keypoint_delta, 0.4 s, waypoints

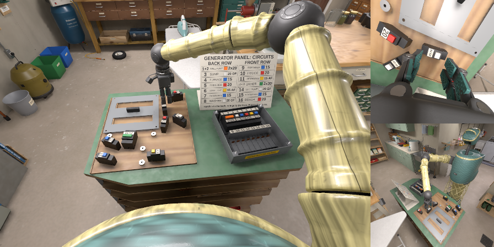R -102 567 696, 0 100 0, -21 0 98, 54. Base. Head -1 48. Camera 1565, 0 74 67, 100 0 0

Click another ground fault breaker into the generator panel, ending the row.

R501539501498499501500499501 B500500500
